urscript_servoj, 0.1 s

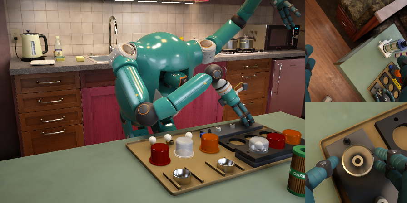R joints 77 22 -37 107 48 -87 101, 498 111 43, 27 54 -79, 89 -45 0, 56, tips 0 -37 146, 12 36 147, -12 36 147. L joints 91 130 -22 102 -72 94 -26, 397 495 431, 60 19 -78, 65 -68 34, 126, tips 0 75 145, 12 -74 147, -12 -74 147. Torso joints 376. Base. Camera 1233 -755 418, -83 49 -27, 50 86 1
servoj([1.3427, 0.3767, -0.6504, 1.8704, 0.8345, -1.5139, 1.7560]) # right
rq_move(143) # right
set_thumb([0.000, -0.037, 0.146]) # right
set_index([0.012, 0.036, 0.147]) # right
set_middle([-0.012, 0.036, 0.147]) # right
servoj([1.5923, 2.2711, -0.3895, 1.7722, -1.2583, 1.6334, -0.4544]) # left
rq_move(0) # left
set_thumb([0.000, 0.075, 0.145]) # left
set_index([0.012, -0.074, 0.147]) # left
set_middle([-0.012, -0.074, 0.147]) # left
set_torso([0.376])
set_base([0.000, 0.000, 0.0000])

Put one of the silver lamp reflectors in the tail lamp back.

servoj([1.3479, 0.3762, -0.6467, 1.8714, 0.8384, -1.5197, 1.7583]) # right
rq_move(131) # right
set_thumb([0.000, -0.039, 0.146]) # right
set_index([0.012, 0.038, 0.147]) # right
set_middle([-0.012, 0.041, 0.147]) # right
